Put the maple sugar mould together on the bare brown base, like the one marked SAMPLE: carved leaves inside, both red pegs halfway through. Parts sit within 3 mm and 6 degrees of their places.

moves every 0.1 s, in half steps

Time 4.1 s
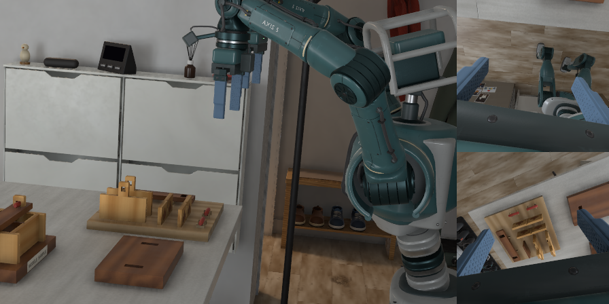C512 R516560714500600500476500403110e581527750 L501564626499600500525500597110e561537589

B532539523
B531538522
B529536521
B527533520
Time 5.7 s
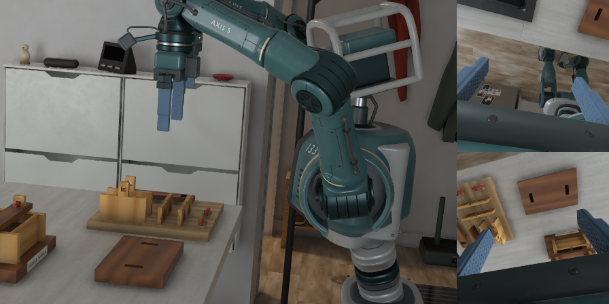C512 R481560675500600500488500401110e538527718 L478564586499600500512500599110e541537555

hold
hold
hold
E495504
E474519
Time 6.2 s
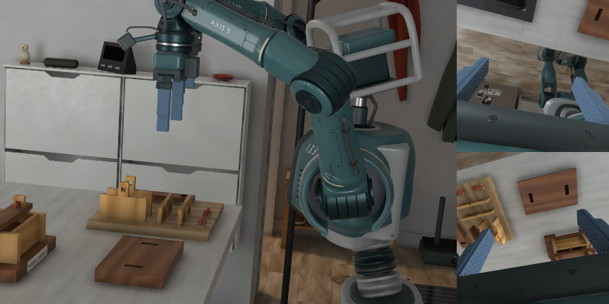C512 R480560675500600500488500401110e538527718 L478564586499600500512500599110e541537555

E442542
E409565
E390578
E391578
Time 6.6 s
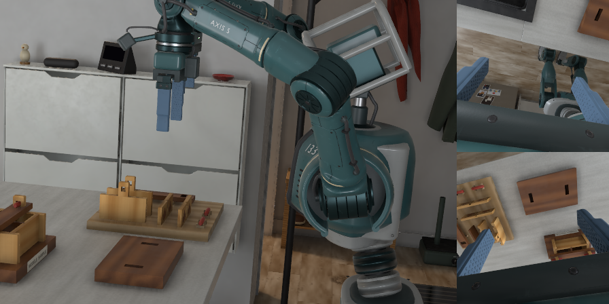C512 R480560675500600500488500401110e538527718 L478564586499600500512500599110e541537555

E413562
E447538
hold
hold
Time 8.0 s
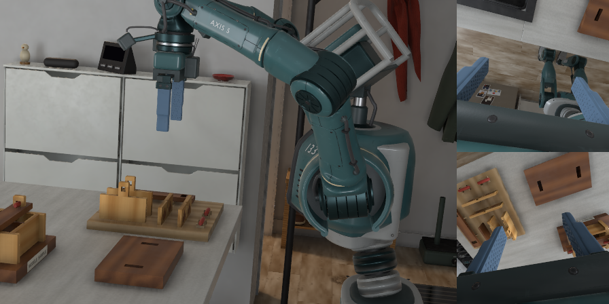C512 R470564690500600500473500404070e532531725 L478564586499600500512500599110e541537555

R446556579500560500500e474530545
R447560578501564502500e472534545
R448566576501564502500e475536542
R451568572500562500500e472538541
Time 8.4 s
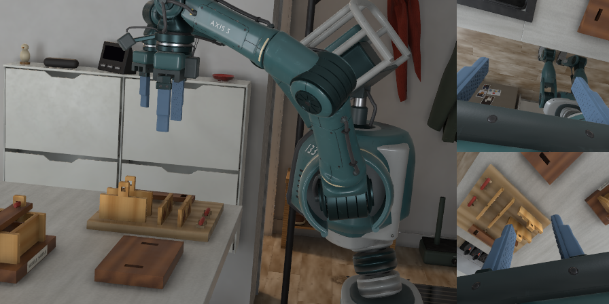C512 R459576706500600500433500426048e527538734 L478564586499600500512500599110e541537555

R454572569500562500500e470544540
R455576566501562502500e471548539
R457582561501562502500e472552536
R461586559500564500500e472554536
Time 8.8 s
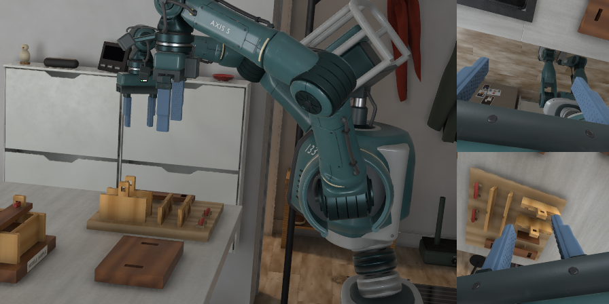C512 R450592720500600500407500463048e521548742 L478564586499600500512500599110e541537555

R464590551500564500500e477554532
R469596544501560502500e478554530
R476598535501548502500e484552527
R484596527500532500500
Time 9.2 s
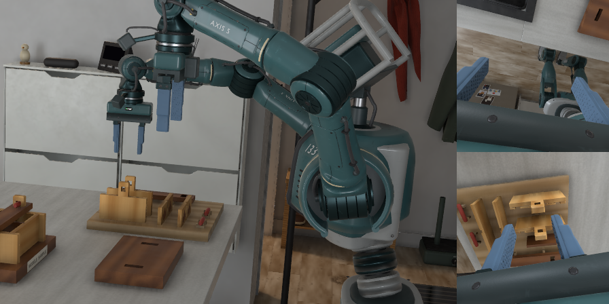C512 R443612730500600500400500504048e516560749 L478564586499600500512500599110e541537555

R489580516500516500500
R496560506
R499532503
R500510500
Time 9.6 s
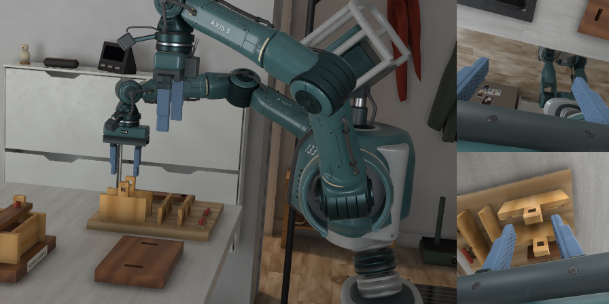C512 R442625732500600500401500512048e514566751 L478564586499600500512500599110e541537555

hold
hold
hold
R500514500
R500532500502502499500
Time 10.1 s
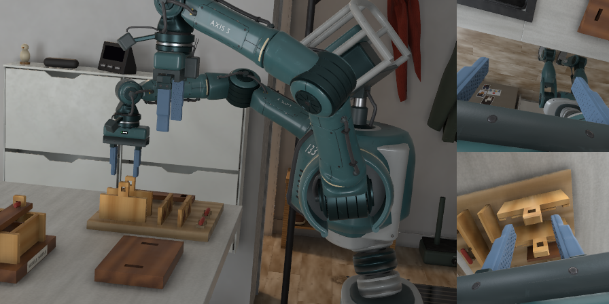C512 R442626732500600500401500511048e514566751 L478564586499600500512500599110e541537555

R500544500
R499544498
R500542500e497526512
R501536502e497526512
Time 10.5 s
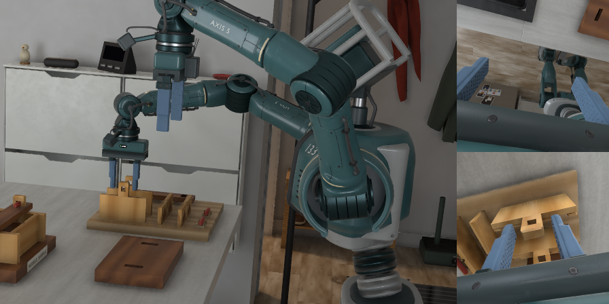C512 R441635732500600501401500512048e513570752 L478564586499600500512500599110e541537555

R501522502
hold
hold
R500500500500500500460
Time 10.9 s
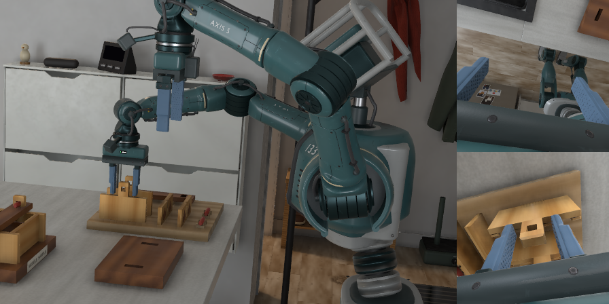C512 R442638732500600501401500512048e513572753 L478564586499600500512500599110e541537555

R500500500500500500460
R500500500500500500460
R500500500500498500465
hold
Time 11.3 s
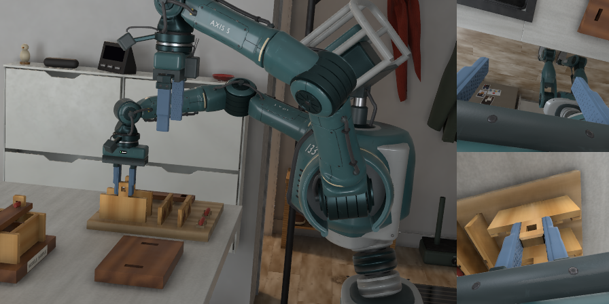C512 R442638732500600501401500512026e513572753 L478564586499600500512500599110e541537555

R500500500500500500500
R500496500
R500482500
R501466497
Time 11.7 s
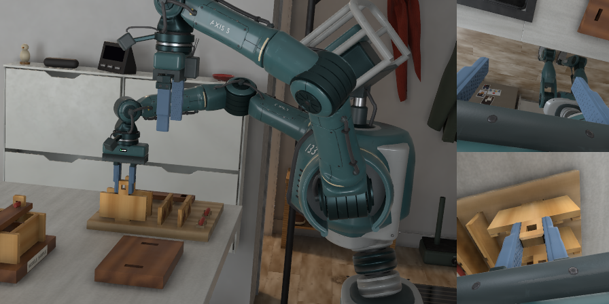C512 R442636732500600501401500512026e513572753 L478564586499600500512500599110e541537555

R502458486
R505456467
R512462438
R518470413
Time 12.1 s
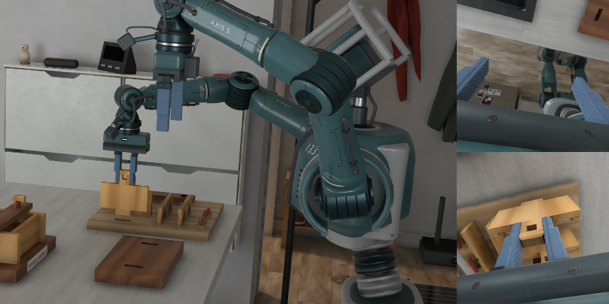C512 R443628723500600501401500512026e513567751 L478564586499600500512500599110e541537555

R521478396
R522482392
R523488391e490478452
R523492391e490480448
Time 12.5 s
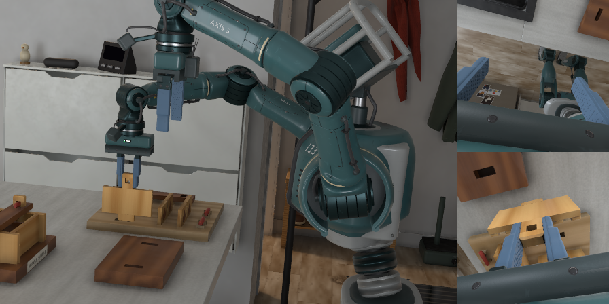C512 R448625700500600501401500512026e511563742 L478564586499600500512500599110e541537555

R523494391e488486444
R522496392e488492440
R522498392e488494435
R522500392
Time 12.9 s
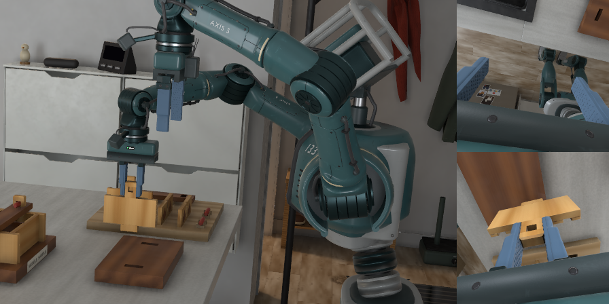C512 R453624677500600501401500512026e508561729 L478564586499600500512500599110e541537555

R523502391
R523506391
R522510394
R521516401
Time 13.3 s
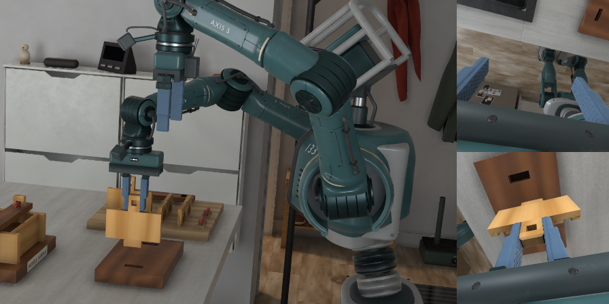C512 R458626655500600501401500512026e506562713 L478564586499600500512500599110e541537555

R516522423
R510524449
R505516476498500501500
hold
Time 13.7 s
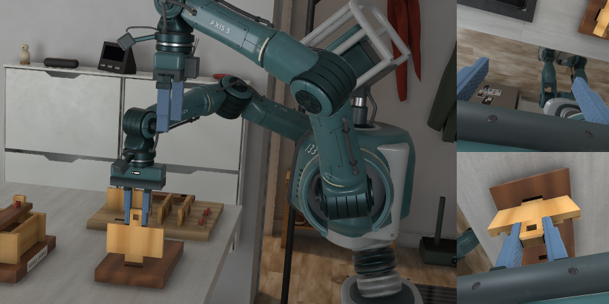C512 R460630645500600501401500512026e506566704 L478564586499600500512500599110e541537555

hold
hold
R499506498
R499514498
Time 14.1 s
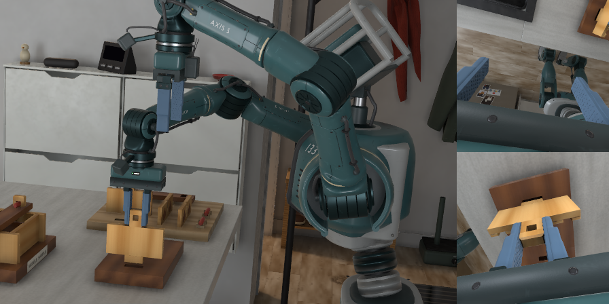C512 R460630645500600500401500512026e506566704 L478564586499600500512500599110e541537555

R499516498
R500514500
R500514500
R500514500
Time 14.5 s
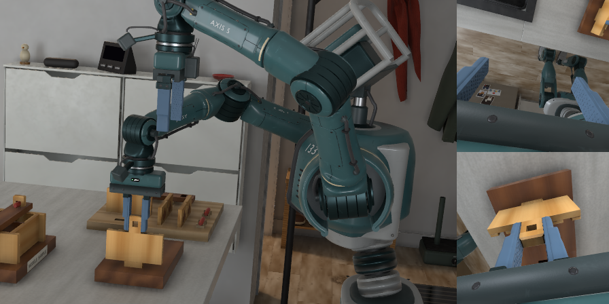C512 R460634645500600500401500512026e505568704 L478564586499600500512500599110e541537555

R500516500
R500516500
R500512500
hold
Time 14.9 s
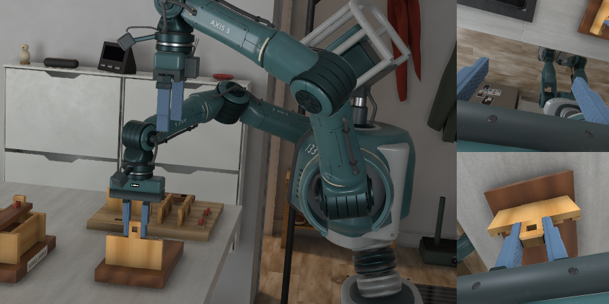C512 R460636645500600500401500512026e505569704 L478564586499600500512500599110e541537555

hold
R500500500500500500514
hold
hold
R500500500
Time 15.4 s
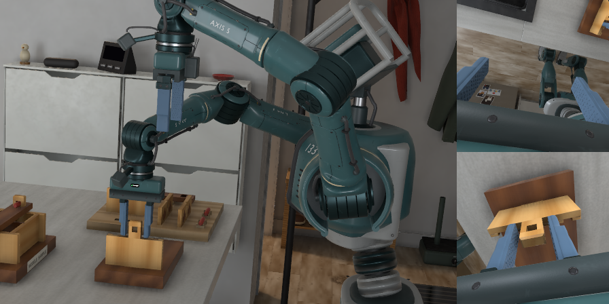C512 R460636645500600500401500512040e505569704 L478564586499600500512500599110e541537555

R500488500
R500468500e508480494
R499452503
R500448504
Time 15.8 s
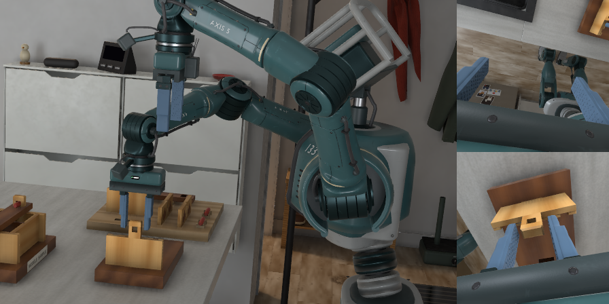C512 R460631645500600501401500512040e506566703 L478564586499600500512500599110e541537555

R495454524500500500508
R491464554
R487474583
R485480599
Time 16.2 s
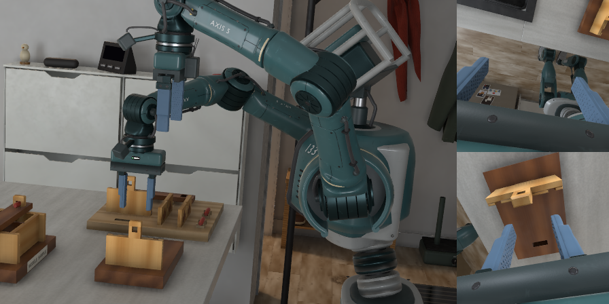C512 R458623655500600500401500512048e507561712 L478564586499600500512500599110e541537555

R484486606
R484490606
R484492606
R484494606e515494568
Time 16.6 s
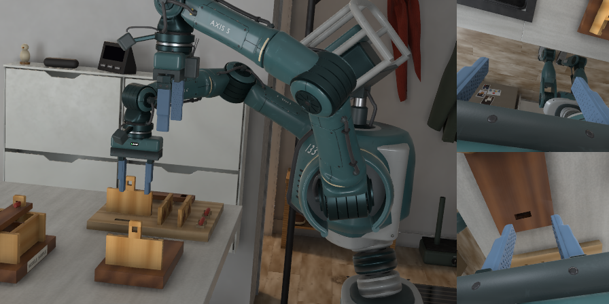C512 R455620677500600500401500512048e509559729 L478564586499600500512500599110e541537555

R482496607e517496563
R483498608e516502561
R485500608e515508559
R485500608e516510554
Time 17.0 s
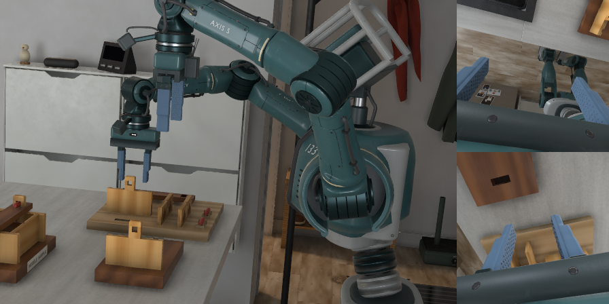C512 R451619700500600500401500512048e513559742 L478564586499600500512500599110e541537555

R484502606e518510549
R484504606
R485506608
R483508608
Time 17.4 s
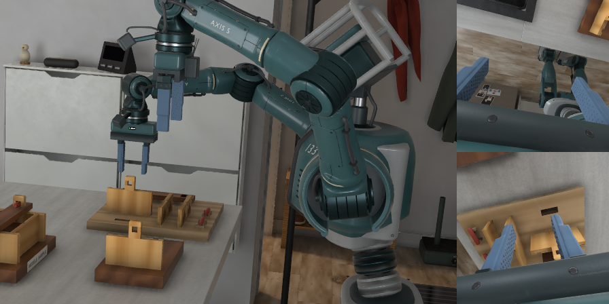C512 R448620722500600500401500512048e516562752 L478564586499600500512500599110e541537555

R484510606
R484514601
R486520587
R491524563
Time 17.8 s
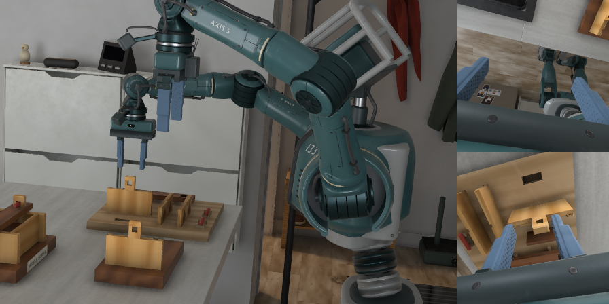C512 R444623743500600500401500512048e518567758 L478564586499600500512500599110e541537555

R494520536502500499500
R498508514
hold
R500500500
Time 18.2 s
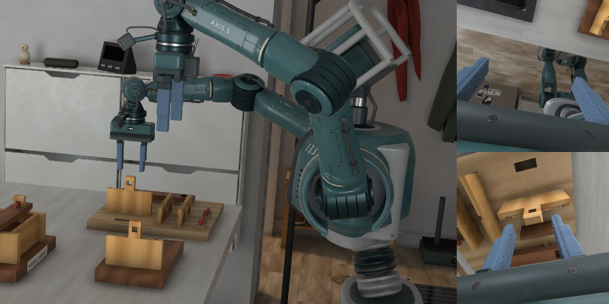C512 R444626748500600501401500512048e518569759 L478564586499600500512500599110e541537555

hold
R499508498
R499522498498500501500
R500536500
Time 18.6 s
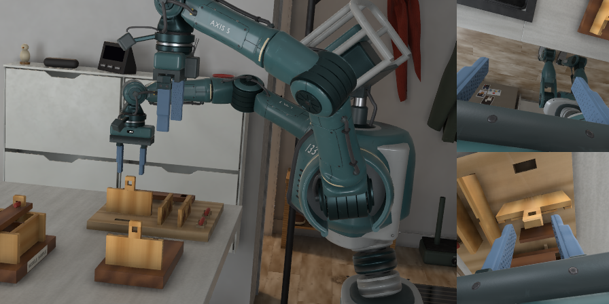C512 R443629748500600500401500512048e518570760 L478564586499600500512500599110e541537555

R498544501e499510503
R500544500
R500538500
R500528500500500500460
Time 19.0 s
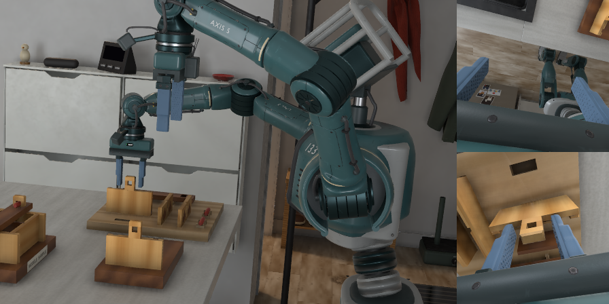C512 R443637748500600500401500512046e517573760 L478564586499600500512500599110e541537555

R500514500500498500460
R500504500500500500460
R500500500500500500467
hold
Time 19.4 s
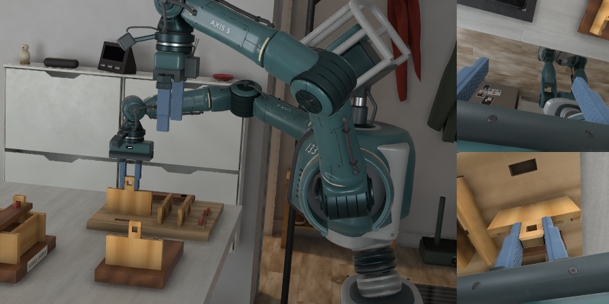C512 R443638748500600500401500511026e517574760 L478564586499600500512500599110e541537555

hold
R500490500
R500474500
R502460495501504502500
R504456485501510502500
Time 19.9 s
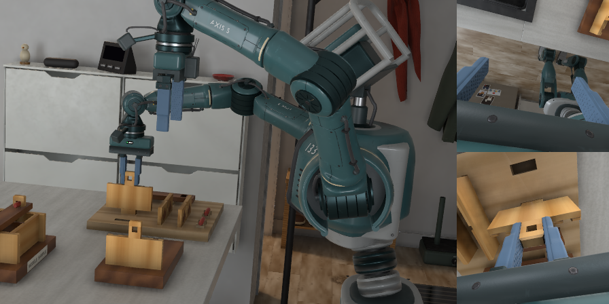C512 R443635748500600500401500512026e517572760 L478564586499600500512500599110e541537555

R509462472500524500500
R512470459499544498500
R514480452500560500500
R514486452500568500500
